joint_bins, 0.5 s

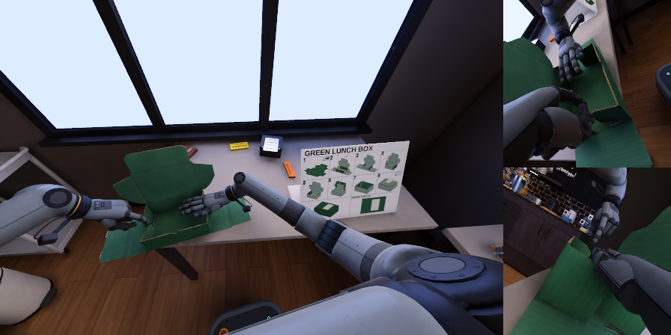R joints 27 18 -36 79 93 -60 -65, 496 80 791, -13 50 -85, 8 86 50, 26, tips 49 105 74, 33 142 96, 6 153 101, -22 144 97. L joints 21 86 -35 113 104 -56 -51, 472 330 884, -3 13 -99, -29 95 13, 0, tips 35 -77 94, 30 -111 120, 6 -40 65, -13 -37 60. Torso joints 671. Base. Head -14 46. Camera 125 -20 1427, 68 -17 -72, -25 -97 0

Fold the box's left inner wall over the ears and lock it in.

128 127 128 127 128 128 127 71 130 127 127 128 128 128 128 128 128 128 128 128 90 156 150 115 177 168 126 0 128 128 128 128 129 129 128 128 128 128 128 128 128 128 128 128 128 128
